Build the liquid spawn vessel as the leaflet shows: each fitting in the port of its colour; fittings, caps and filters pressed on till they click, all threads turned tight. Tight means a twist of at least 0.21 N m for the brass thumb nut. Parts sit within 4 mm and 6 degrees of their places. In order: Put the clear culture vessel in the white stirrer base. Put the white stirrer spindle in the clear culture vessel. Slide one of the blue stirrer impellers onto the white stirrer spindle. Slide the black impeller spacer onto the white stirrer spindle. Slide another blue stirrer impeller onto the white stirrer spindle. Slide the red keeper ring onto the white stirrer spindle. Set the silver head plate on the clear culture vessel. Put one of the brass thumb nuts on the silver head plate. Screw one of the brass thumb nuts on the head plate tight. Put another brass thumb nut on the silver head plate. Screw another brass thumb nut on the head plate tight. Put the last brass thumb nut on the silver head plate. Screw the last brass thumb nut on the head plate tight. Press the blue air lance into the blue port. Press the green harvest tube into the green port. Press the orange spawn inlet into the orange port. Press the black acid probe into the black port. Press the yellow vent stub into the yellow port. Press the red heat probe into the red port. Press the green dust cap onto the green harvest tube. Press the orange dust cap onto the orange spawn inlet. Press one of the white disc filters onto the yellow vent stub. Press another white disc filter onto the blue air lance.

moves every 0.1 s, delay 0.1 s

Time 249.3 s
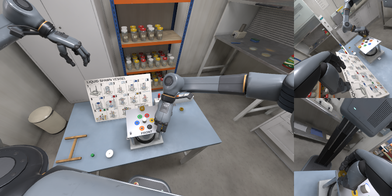C549 R522620309498600495458494409018t515528623i525560624m506565625r486542556e596544291 L418566364500600500401500483040t516482623i526425625m506425625r487460567e386538281 E510548

R497500501500508500500
R497500501500513500500
R497500501500510500500
R497500502500505500500
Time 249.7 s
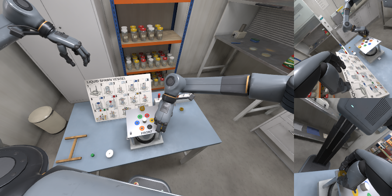C549 R522620309497600495449494414018t516528623i525560624m506565625r486542556e598544290 L418566364500600500401500483040t516482623i526425625m506425625r487460567e385538281 E510548

R497500502
hold
R497500502501503500500
R497500502501508500500
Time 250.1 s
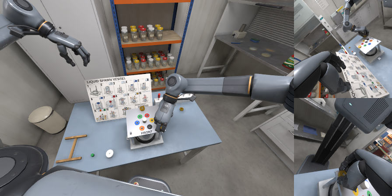C549 R522620309497600495448494415018t516528623i525560624m506565625r486542556e599544290 L418566364500600500401500483040t516482623i526425625m506425625r487460567e386538281 E510548

R498500502500513500500
R498500502500511500500t509536484i499487495m500478489
hold
hold
